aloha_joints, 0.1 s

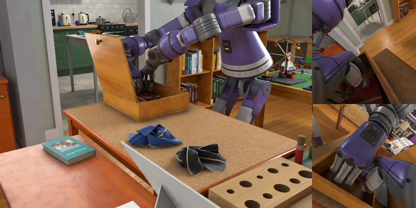R joints 70 40 -54 77 92 -72 -70, 504 -163 833, 0 -1 -100, -2 100 -1, 23, tips 15 28 124, 21 65 125, 4 66 125, -12 67 122. L joints 104 4 -114 79 97 -28 -20, 430 -164 834, 1 0 -100, -1 100 0, 24, tips 15 -27 124, 21 -66 125, 4 -66 125, -13 -66 121. Torso joints 454. Base. Camera 1260 1153 1239, -53 -79 -30, -83 56 -1
[1.808, 0.071, -1.986, 1.387, 1.695, -0.497, -0.349, 0.25, 0.015, -0.027, 0.124, 0.021, -0.066, 0.125, 0.004, -0.066, 0.125, -0.013, -0.066, 0.121, 1.218, 0.697, -0.937, 1.341, 1.609, -1.265, -1.229, 0.24, 0.015, 0.028, 0.124, 0.021, 0.065, 0.125, 0.004, 0.066, 0.125, -0.012, 0.067, 0.122, 0.454, 0.000, 0.000, 0.000]

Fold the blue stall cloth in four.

[1.864, 0.083, -1.994, 1.433, 1.719, -0.500, -0.322, 0.25, 0.015, -0.027, 0.124, 0.021, -0.066, 0.125, 0.004, -0.066, 0.125, -0.013, -0.066, 0.122, 1.243, 0.714, -0.930, 1.382, 1.617, -1.291, -1.187, 0.24, 0.015, 0.027, 0.124, 0.021, 0.065, 0.125, 0.004, 0.066, 0.125, -0.012, 0.067, 0.122, 0.455, 0.000, 0.000, 0.000]
